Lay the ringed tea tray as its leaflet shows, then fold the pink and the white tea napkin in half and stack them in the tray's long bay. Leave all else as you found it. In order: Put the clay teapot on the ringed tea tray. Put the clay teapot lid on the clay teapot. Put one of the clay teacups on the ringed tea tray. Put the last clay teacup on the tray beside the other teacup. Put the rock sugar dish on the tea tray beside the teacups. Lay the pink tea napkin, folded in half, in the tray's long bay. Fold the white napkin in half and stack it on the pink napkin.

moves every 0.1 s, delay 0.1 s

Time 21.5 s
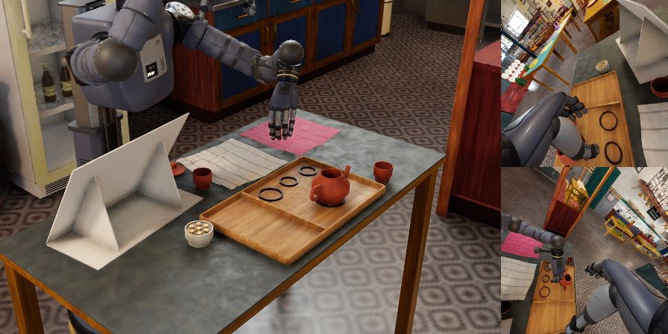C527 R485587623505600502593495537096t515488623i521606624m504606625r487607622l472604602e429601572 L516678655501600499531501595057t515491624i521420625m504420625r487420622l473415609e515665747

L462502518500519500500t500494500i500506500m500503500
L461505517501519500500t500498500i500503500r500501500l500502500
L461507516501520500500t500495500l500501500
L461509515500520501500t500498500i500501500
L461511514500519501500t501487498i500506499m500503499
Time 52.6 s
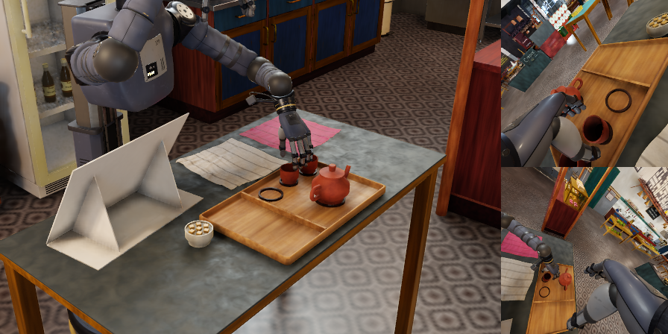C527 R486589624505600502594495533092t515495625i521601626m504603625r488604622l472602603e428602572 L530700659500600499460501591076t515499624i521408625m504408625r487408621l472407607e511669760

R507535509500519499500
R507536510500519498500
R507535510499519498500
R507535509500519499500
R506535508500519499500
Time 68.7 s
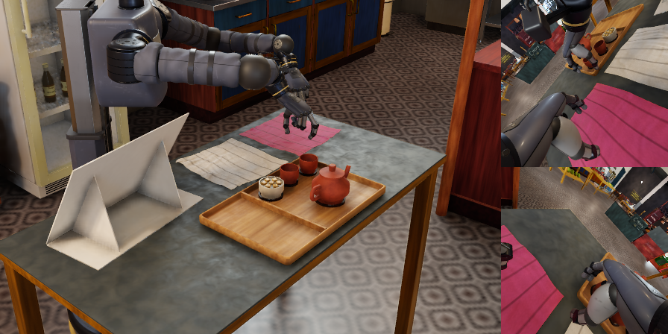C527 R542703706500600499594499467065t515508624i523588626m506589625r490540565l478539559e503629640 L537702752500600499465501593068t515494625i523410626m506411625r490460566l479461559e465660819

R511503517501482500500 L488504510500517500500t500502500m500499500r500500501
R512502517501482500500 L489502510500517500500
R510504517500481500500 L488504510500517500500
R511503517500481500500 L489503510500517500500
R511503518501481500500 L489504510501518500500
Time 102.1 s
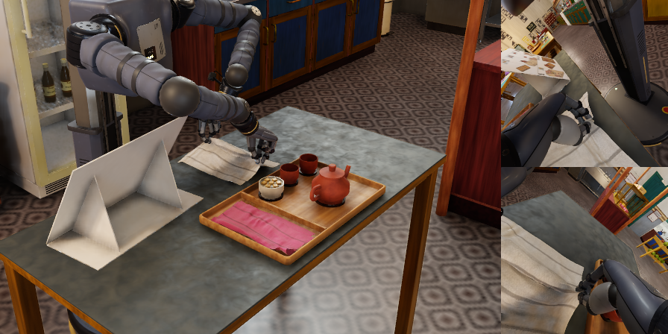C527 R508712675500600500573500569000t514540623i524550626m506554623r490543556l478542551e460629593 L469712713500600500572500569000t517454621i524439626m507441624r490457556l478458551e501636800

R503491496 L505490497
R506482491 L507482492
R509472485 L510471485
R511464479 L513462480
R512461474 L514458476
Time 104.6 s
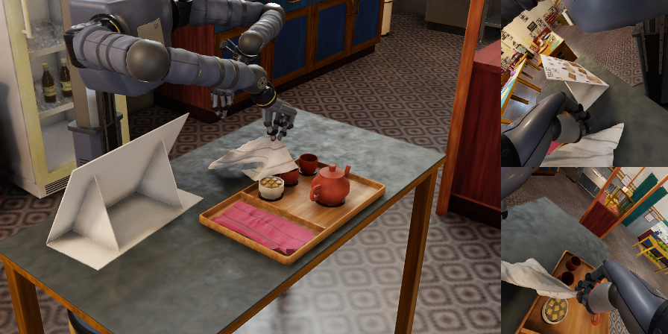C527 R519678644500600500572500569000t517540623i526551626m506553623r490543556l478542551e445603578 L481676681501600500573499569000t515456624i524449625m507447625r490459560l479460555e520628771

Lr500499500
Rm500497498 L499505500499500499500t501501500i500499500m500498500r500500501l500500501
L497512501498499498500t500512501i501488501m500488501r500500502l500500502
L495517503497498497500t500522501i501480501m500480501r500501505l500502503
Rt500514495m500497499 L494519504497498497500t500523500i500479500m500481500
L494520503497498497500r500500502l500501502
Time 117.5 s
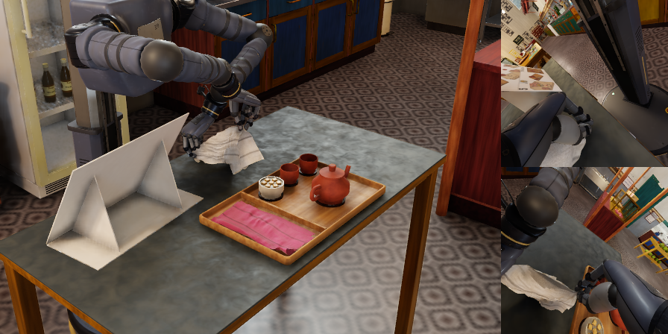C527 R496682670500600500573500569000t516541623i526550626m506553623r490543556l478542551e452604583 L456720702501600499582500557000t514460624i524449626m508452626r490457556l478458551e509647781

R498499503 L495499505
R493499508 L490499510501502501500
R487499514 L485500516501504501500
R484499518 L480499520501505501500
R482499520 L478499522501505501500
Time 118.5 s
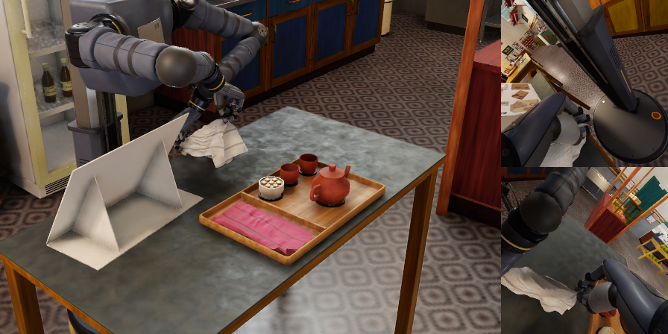C527 R483682685500600500572500569000t516541623i526550626m506553623r490543556l478542551e460610591 L442720717501600499590500545000t514460624i524450626m508452626r490457556l478458551e504647789

R487500514e508506509 L484499516501503501500
L490498509501502500500
hold
R501500499
hold
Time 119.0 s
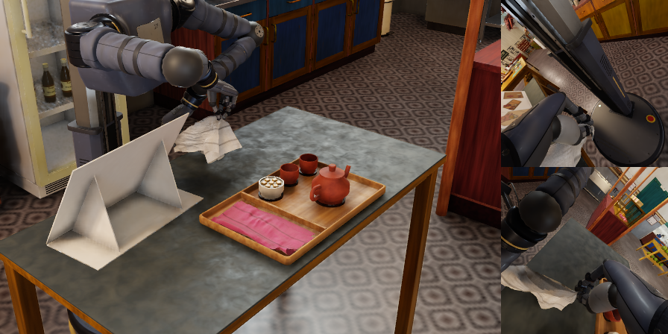C527 R479682689500600500572500569000t516541623i526550626m506553623r490543556l478542551e462612594 L438719721501600500591500542000t514460624i524450626m508452626r490457556l478458551e502648791

hold
hold
hold
R501500499
hold
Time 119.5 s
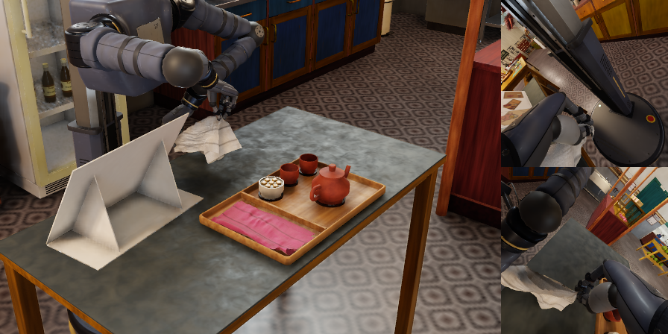C527 R479682689500600500572500569000t516541623i526550626m506553623r490543556l478542551e462612594 L438719721500600500591500542000t514460624i524450626m508452626r490457556l478458551e503648791

hold
hold
hold
hold
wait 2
R508496499 L506494498500503500500
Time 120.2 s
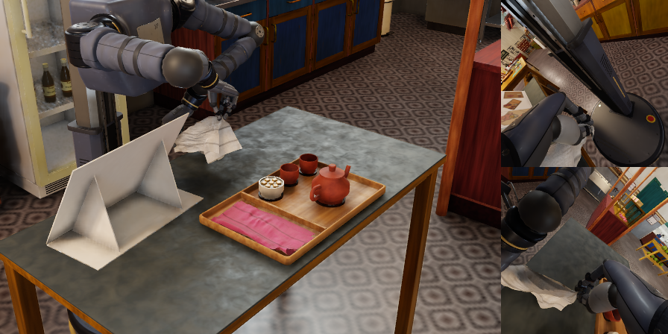C527 R480682689500600500572500569000t516541623i526550626m506553623r490543556l478542551e462612594 L438719721500600500591500542000t514460624i524450626m508452626r490457556l478458551e503648791

R519492499 L514486496500505500500
R531489500 L523478494500506500500
R538487501500501500500 L530473494500507500500
R542487503 L534472495
R543488506500501500500e509486517 L534473497
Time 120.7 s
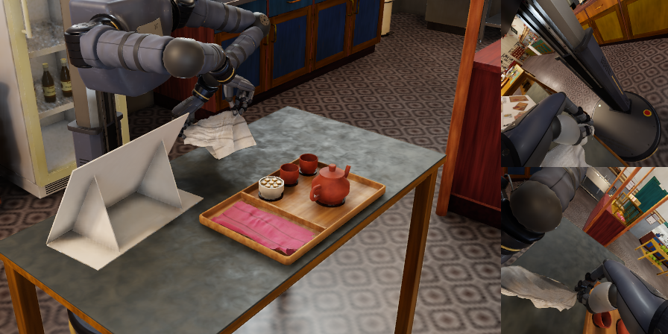C527 R496676689500600500573500569000t516541623i526550626m506553623r490543556l478542551e463605596 L451708718501600500595500533000t514460624i524450626m508451626r490457556l478458551e508636791

R544490509500501500500e511488520 L535474499500499500500
R544491510500501500500 L536475500500498501500
R543491510500502500500 L536475502501496501500
R542491511 L535474504501495500500
R538492515500501499500 L532472509500493500500
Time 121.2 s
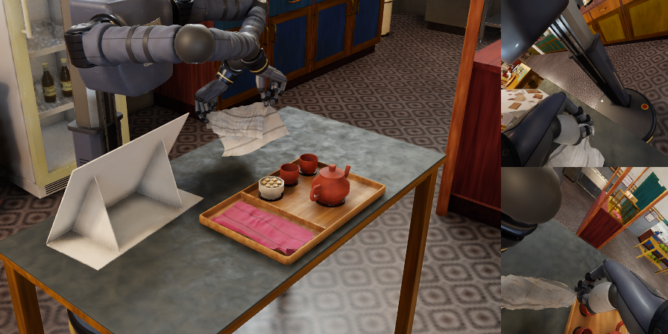C527 R520671694499600500574501567000t516541623i526550626m506553623r490543556l478542551e470602607 L470693719500600500593500538000t514460624i524450626m508451626r490457556l478458551e505624799

R535493520500501499500 L529471515500491500500
R531494523500502499500 L527471521501489500500
R528494524e511516527 L526471524501488500500
R527494524500502499500e511524529 L524472524500488500500
R526496522e508526528 L523473522500488499500
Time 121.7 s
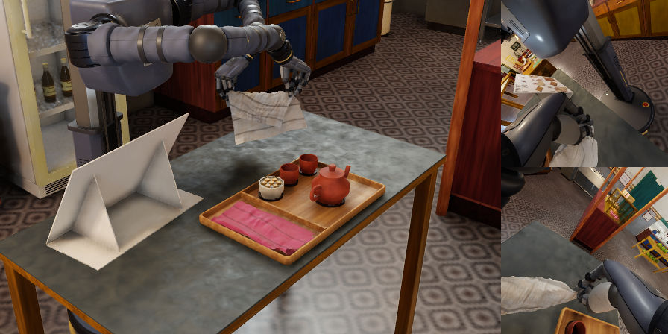C527 R537668706500600499576501565000t516541623i526550626m506553623r490543556l478542551e476609623 L485678729500600499583501555000t514460624i524450626m508452626r490457556l478458551e489616815

R521497517e506521525 L519478517501491500500
R514497512500501500500e503513518 L513485512501494500500
R507498506e501503509 L506493506
L501498501500499500500
Lt503478491
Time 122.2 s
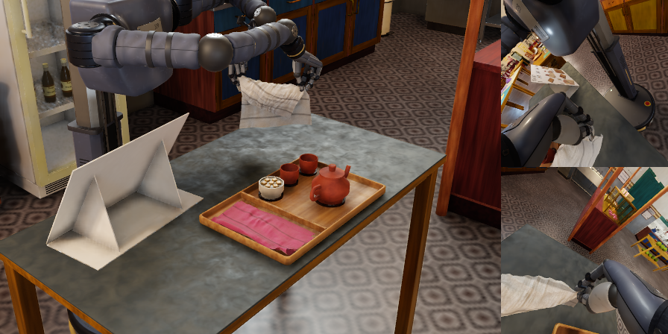C527 R544667712499600499577501564000t516541623i526550626m506553623r490543556l478542551e478615631 L491671735500600500577500563000t514460624i524450626m508452626r490457556l478458551e482615819

R500499499501500499500
L500500500
hold
hold
hold
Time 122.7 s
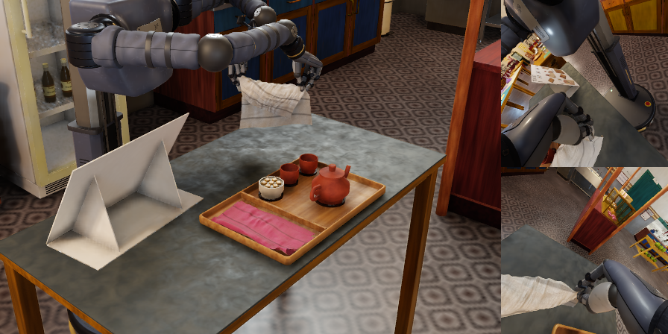C527 R544667712500600500577500564000t516541623i526550626m506553623r490543556l478542551e478615631 L491671735500600500577500563000t514460624i524450626m508452626r490457556l478458551e482615819

hold
hold
hold
hold
hold
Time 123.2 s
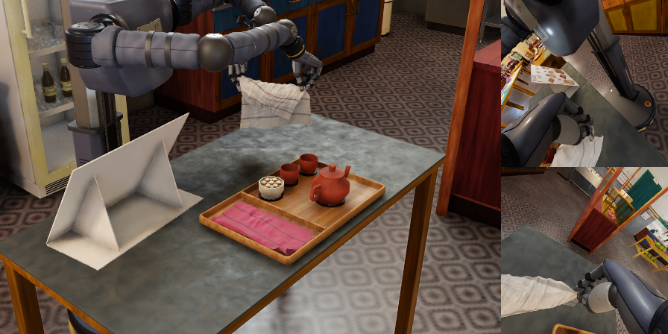C527 R544667712500600500577500564000t516541623i526550626m506553623r490543556l478542551e478615631 L491671735500600500577500563000t514460624i524450626m508452626r490457556l478458551e482615819

hold
hold
R501507503 L501509502500499500500
R502515507500499500500 L502518505500498500500
R501521508499497500500 L500527505500497500500
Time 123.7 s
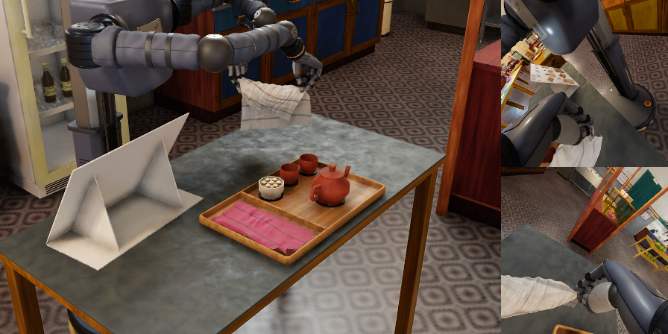C527 R544670713500600500577500564000t516541623i526550626m506553623r490543556l478542551e478617633 L491674736500600500576500564000t514460624i524450626m508452626r490457556l478458551e481615820

R498524506500497500500e500520506 L498531502499497501500
R491521499500498500500e497522494 L491529494498498502500
R485516490500498500500 L484524485497498503500
R481512485 L479519479496498504500
R479510483500498500500 L479517477496498504500
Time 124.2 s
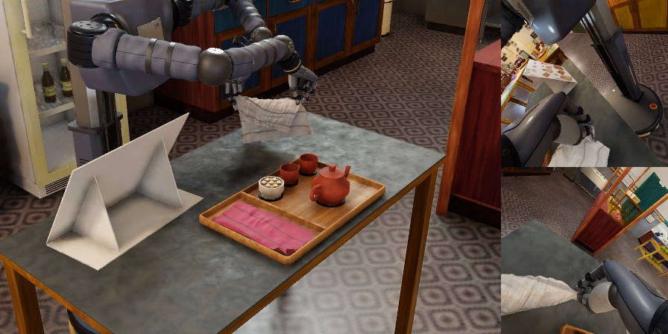C527 R539680711500600500574500568000t516541623i526550626m506553623r490543556l478542551e477625628 L485689731495600495573507568000t514460624i524450626m508452626r490457556l478458551e485617818

R478508483e492510473 L479517477495499505500
R479508484500499500500e491516476 L480517478494499506500
R479508484 L481517478493499506500e518508486
R479507483500499501500 L481518477493499507500e518512485
R479507482 L482518477492499507500e517515484
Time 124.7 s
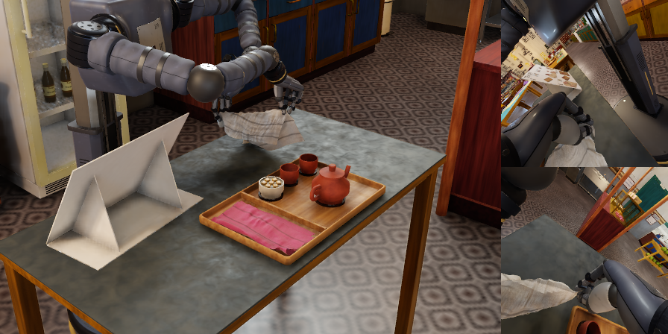C527 R527684702500600500572500569000t516541623i526550626m506553623r490543556l478542551e472630615 L474698718484598485571522567000t514460625i524450626m508452626r490457556l478458551e494623810

R480507482500499500500 L482519477492499508500
R479506483500499500500 L483519478492499508500
R479506483 L482519477491499508500
R479507482500499501500 L482519477491499508500
R479507482 L482519477492499508500
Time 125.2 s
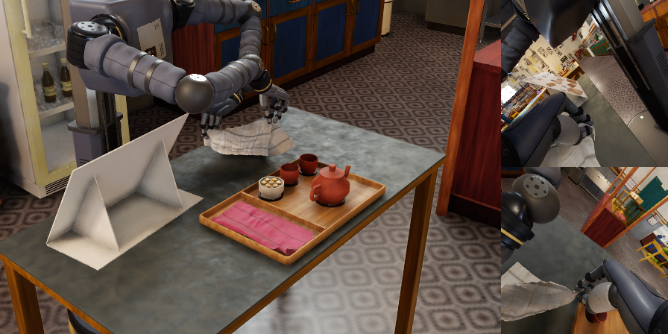C527 R516688693500600500571500570000t516541623i526550626m506553623r490543556l478542551e465633602 L464708706470591470565542564000t514461625i524450626m508452625r490457556l478458551e501635800

R480506483500499500500 L482519477492499508500
R480506483500499500500 L483519478492499508500
R483505486 L485516482493499506500
R488504490500499500500 L489511487495499504500
R493502495 L494506493497499502500
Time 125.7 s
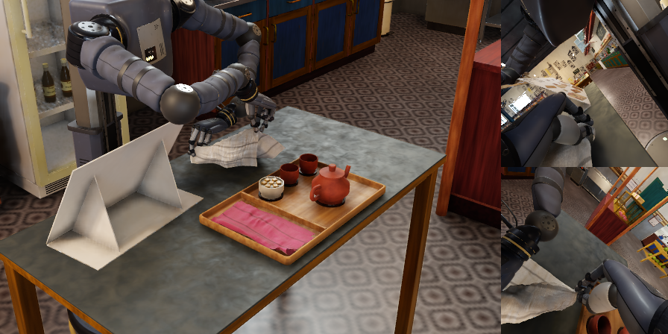C527 R506691685501600500570500571000t516541623i526550626m506553623r490543556l478542551e458635593 L455717695460582459557558558000t514461625i524450626m508452625r490457556l478458551e499651793

hold
hold
L501499500500500500500
L500499500
hold
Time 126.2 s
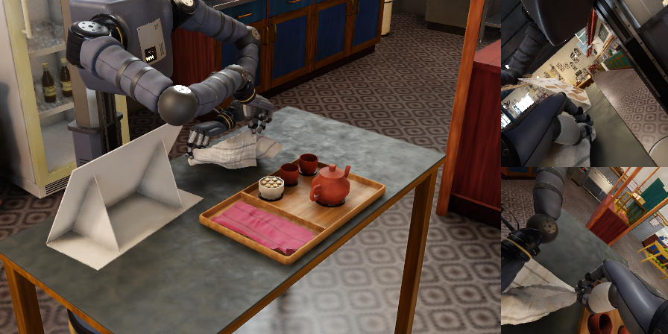C527 R506691685500600500570500572000t516541623i526550626m506553623r490543556l478542551e458635593 L455717694459581458557559558000t514461625i524450626m508452625r490457556l478458551e499652793

hold
hold
hold
hold
L502500502502500498500e505493498
L504500504505500495500
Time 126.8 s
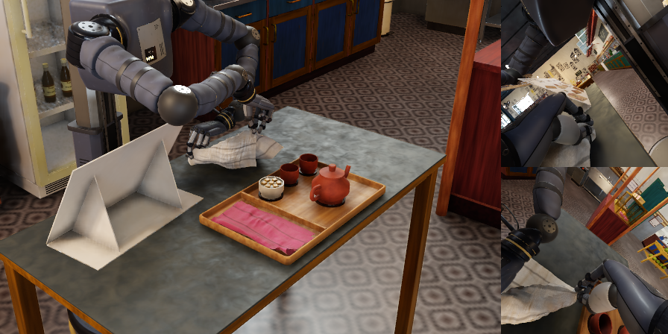C527 R506691685500600500570500572000t516541623i526550626m506553623r490543556l478542551e458635593 L455717694459581458557558558000t514461625i524450626m508452625r490457556l478458551e500651792

L506500506508500492500
L507500508511499490500
L507500508513499489500
L507501507513499488500
L506501505512500489500e526470475
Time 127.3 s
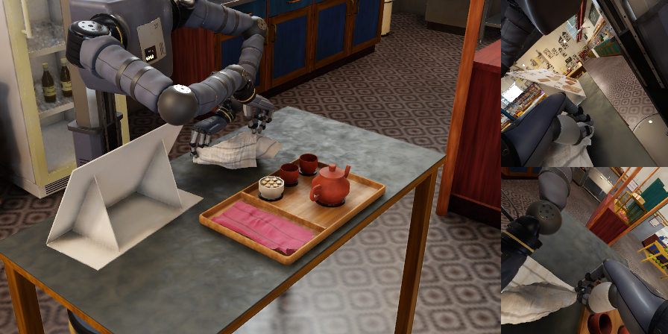C527 R506691685500600500570500572000t516541623i526550626m506553623r490543556l478542551e458635593 L459718698475593474564536567000t514461625i524450626m508452625r490457556l478458551e509638788

L504502503510500491500e524473470
L502503502509500492500e522476467
L502502502510500492500
L502503501510500491500
L502504500509499491500
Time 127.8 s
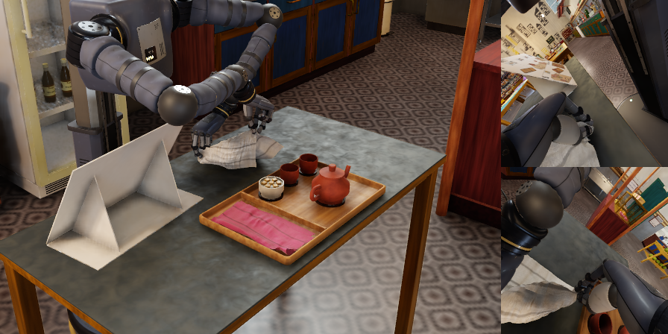C527 R506691684500600500570500572000t516541623i526550626m506553623r490543556l478542551e458635593 L461719701491599492569512571000t514461625i524450626m508452626r490457556l478458551e518630776

L502503501507499493500
L502502500504499496500t503484494i498507497m498504496r500500501l500501501
L500502499t501506500i501487502m500486501r500502504l501502503
L499503498t501528501i502467502m499466501r500502508l500501505
Lt501535500i500462500m500466501r500502508l501502507
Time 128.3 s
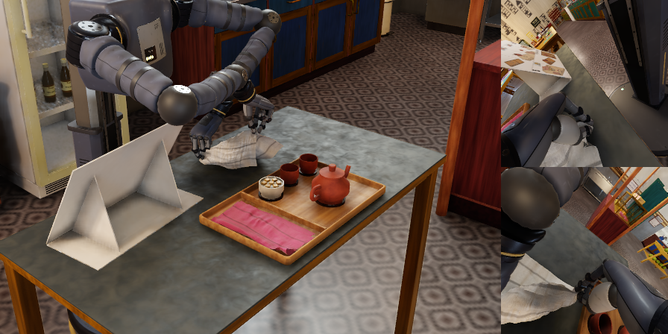C527 R506691684500600500570500572000t516541623i526550626m506553623r490543556l478542551e458635593 L462721701500600500568500573000t514462624i524448626m507446625r490458558l478459553e516634776

R500500500 L499502499i500472498m498463498
L498503499i498481496m498476496r500501503
L498502498i499493498m498481496l500500502
Li499498500m499490498l500500501
L499500498m500501501
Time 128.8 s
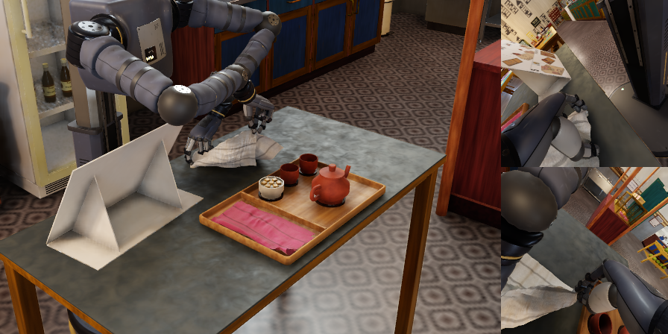C527 R506691684500600500570500572000t516541623i526550626m506553623r490543556l478542551e458635593 L461722700500600500568500573076t515496624i523410625m505402623r490460566l479461559e516636775

Lm501509503
L499500499t500492500i500504500m501507503l500500499
L499500498t501484500i500507500m501508502r500500497l500500497
Lt501478498i500510499m500509500l501500497
L499501499i500509499m500510499r500500497
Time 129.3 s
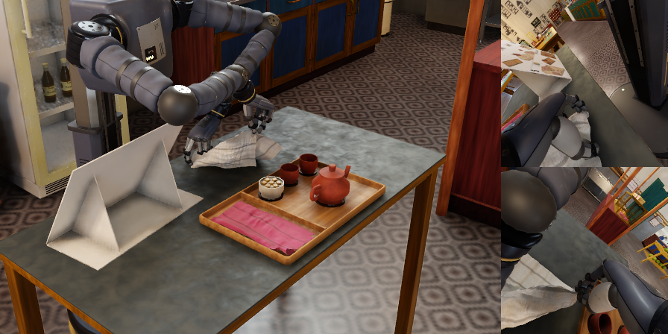C527 R506691684500600500570500572000t516541623i526550626m506553623r490543556l478542551e458635593 L461722699500600499568501573060t516487625i523416626m506408625r490460564l478461558e516636774

L499501499t500491498i500508499m500509499r500500497l501499497
Lt500498500i500506500m500508500
L499500499t499501501r500500497
L498500499t499502501r500499497l500500498
Li500502500m500503500r500499498l500499498
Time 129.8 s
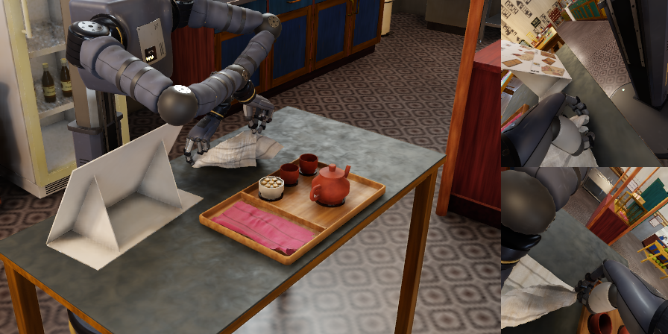C527 R506691684500600500570500572000t516541623i526550626m506553623r490543556l478542551e458635593 L460722698500600500568501573038t516475623i523426625m506418625r490460560l479460554e516637774

L499501499m500503500r500498500l500499500
L500495500t500501500l500500502
L501486501r500500502
L504478504r500501502l500501502
L509475508t500501500r500501503l500501502
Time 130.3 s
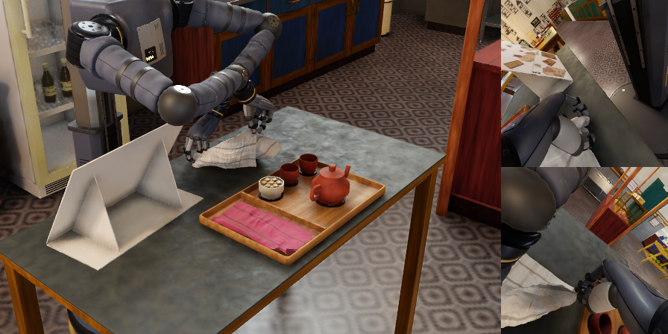C527 R506691684500600500570500572000t516541623i526550626m506553623r490543556l478542551e458635593 L460718699500600500568500573037t515476624i523428625m506422625r490459560l478460555e517634776

L518479514e495476523
L526487519t500513501i500489501m500495501l500500502e488481534
L526493520t500519501i500483501m500489501r500500502e485487533
L521496516l500500502e487492525
L513498509r500500502e491498515
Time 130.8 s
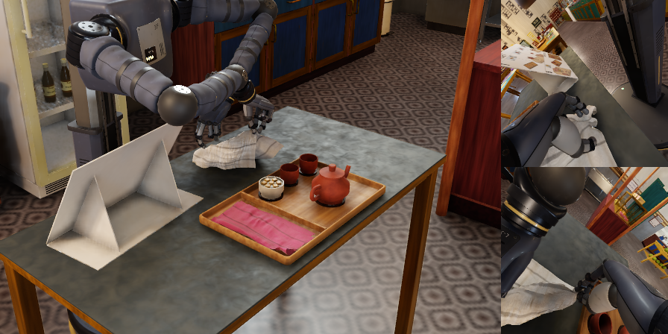C527 R506691685500600500570500572000t516541623i526550626m506553623r490543556l478542551e458635593 L471710707500600499568501573060t515490625i523416626m506415626r491460564l478460558e511624790

L506499503i500497499r499500502
Ll501500501
Lr500500501
hold
hold
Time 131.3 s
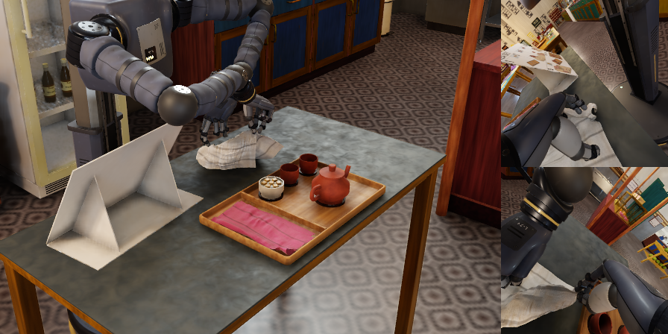C527 R506691684500600500570500572000t516541623i526550626m506553623r490543556l478542551e458635593 L474709709500600500568500573071t515496625i523410625m506411626r490460566l479461559e510624792

hold
Lt500498500i500503501m500502500
Lt500490500i500512501m500511500
Lt500489500i500512500m500512500
Lt500489500m500511500
Lt500497499i500504499
Lt500497500i500503500
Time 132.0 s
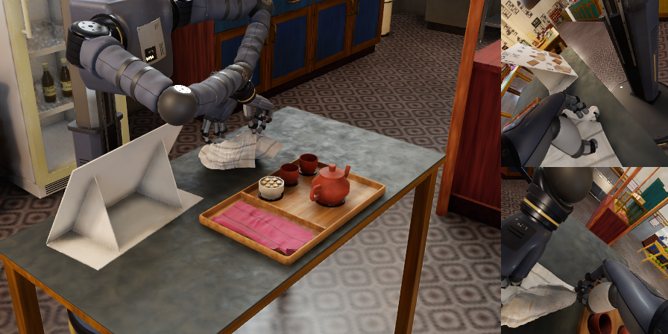C527 R506691684500600500570500572000t516541623i526550626m506553623r490543556l478542551e458635593 L473709709500600500568500573046t515484625i523423625m506424626r490460566l479461559e510624792

Lt500502500i501500500m500501499
Lt500496500i500502500m500504499
Lt500499500m500502500
L502504497500502500500t500495500i500505500m500504500
L504509494500503500500t500495500i500505500
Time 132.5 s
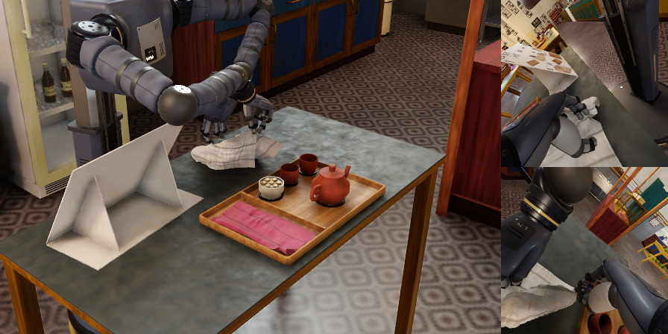C527 R506691685500600500570500572000t516541623i526550626m506553623r490543556l478542551e458635593 L474710708500600500569500572041t515482624i524426625m506427625r490460566l479461559e511625791

L504513492500503500500
L503514490500503500500t500498500i500501500
L500513489t500493499i500503500m500504499r500500499l500500499
L495512489500501500500t500499500i500501500m500501500r499500500l500501500
L493511490t500492498i500504499m500504499r500500499l500500499
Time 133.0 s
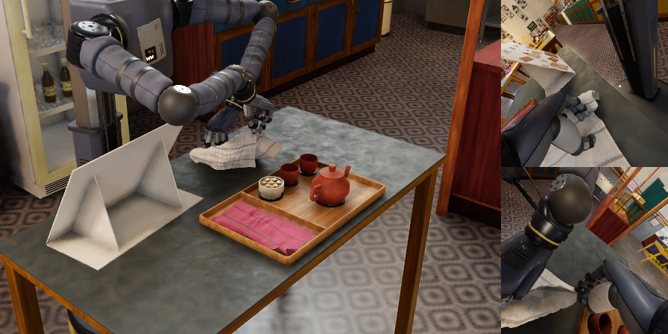C527 R506691684500600500570500572000t516541623i526550626m506553623r490543556l478542551e458635593 L474717703499600500572500569029t515475624i524431625m506431625r490460565l479461559e515629783

L493511492t500502500i500499500m500498500r500500501l500500501
L495511495
L497510497
L499506499m500499501
hold
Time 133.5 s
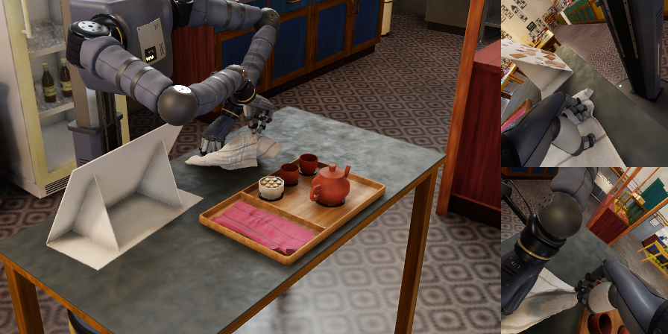C527 R506691685500600500570500572000t516541623i526550626m506553623r490543556l478542551e458635593 L472722700500600500572500569032t515477624i524431625m506430625r490460566l479461560e516633779

hold
Lt500500501i500498501
Li500497501m501499501
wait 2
L503503505i500497500
L507502510500499500500
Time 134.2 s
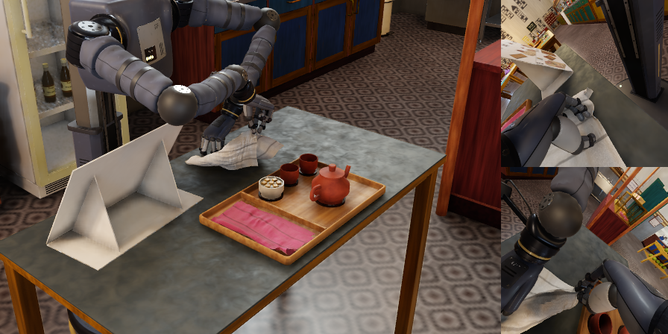C527 R506691684500600500570500572000t516541623i526550626m506553623r490543556l478542551e458635593 L472722700500600500572500569031t515476625i524430626m507430626r490460566l479461560e515633779

L510503515
L511503517501498499500i500501500m500503499
L512503517501498499500m500505499
L512503517t500501500i500502500m499507499
L512502516501499500500t500502500m499506499e494493513
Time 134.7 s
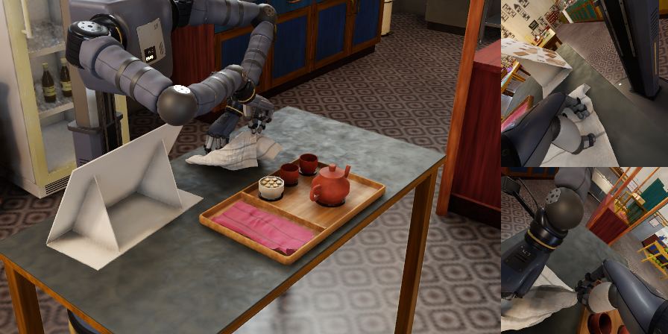C527 R506691684501600500570500572000t516541623i526550626m506553623r490543556l478542551e458635593 L477722707500600499571501571032t515474624i524428626m507428626r490460566l479461560e512630787

L512502516501498500500t500503500m500502500e494493512
L511502515t500503500i500504500
L509501513t500507500i500501499m500496500
L505497507t500516500i500492500m500487500
L501492501t500514500i500490499
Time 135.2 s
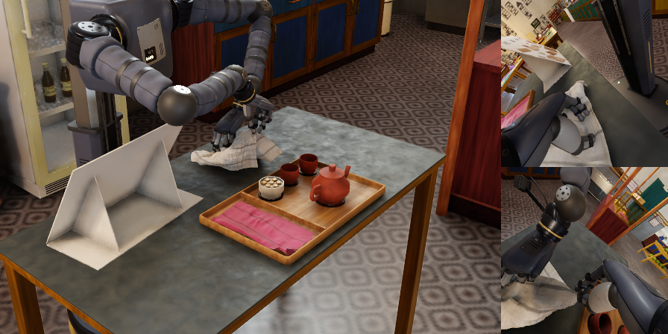C527 R506691684500600500570500572000t516541623i526550626m506553623r490543556l478542551e458635593 L481721713500600500569501572036t515479624i524427626m506429625r490460566l479461560e509628793

L497491496t500508500
L494493494t500501500i500497500
L495497495500499500500
hold
hold
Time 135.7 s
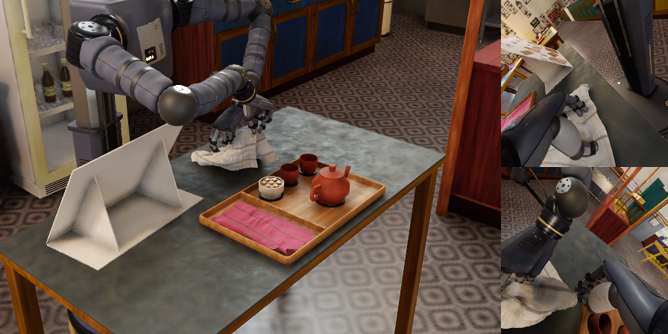C527 R506691684500600500570500572000t516541623i526550626m506553623r490543556l478542551e458635593 L480718712500600500569500573057t515489624i524418626m507418625r490460566l479461560e510627792

hold
hold
L495503496
L491506494
L492508496
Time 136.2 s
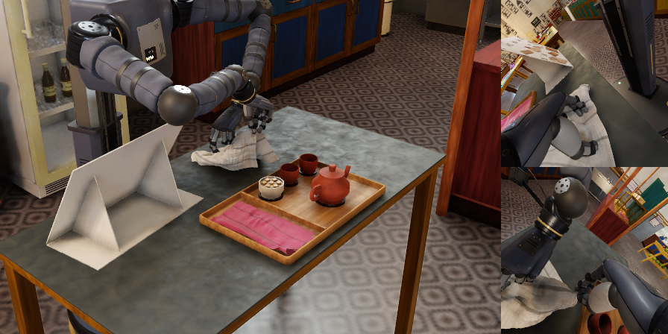C527 R506691684500600500570500572000t516541623i526550626m506553623r490543556l478542551e458635593 L479719711500600500569500573056t515489625i524418626m507418625r490460566l479461560e510628791

L497509498
L500507500
hold
Lt500499500
Li500499500
